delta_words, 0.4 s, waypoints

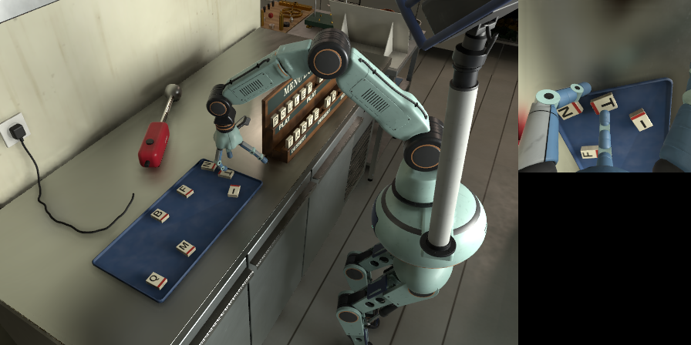R -101 923 1105, 8 99 9, 30 6 -95, 104, tips 0 -32 147, 98 57 127, -31 18 147. Base. Camera 971, -1 66 75, 100 1 0

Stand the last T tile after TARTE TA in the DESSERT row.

R right 1 down 13 cw 3t500500500i500500500m501500500
